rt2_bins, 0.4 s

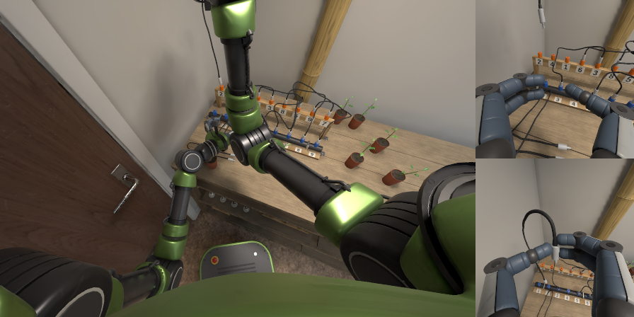R 704 -50 1438, 90 -31 -32, -29 -95 11, 5, tips 0 -11 126, 12 10 130, -12 12 130. L 598 -21 1065, 94 -27 -19, -28 -96 -1, 28, tips 0 23 130, 12 -22 131, -12 -22 131. Base. Camera 101 -9 1608, 50 -7 -86, -13 -99 0

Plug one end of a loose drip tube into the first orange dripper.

0 128 128 129 132 129 127 255 128 128 128 128 128 128 128 128 128 128 128 128 128 128 128 199 128 128 128 128 128 128 128 128 128 128 128 128
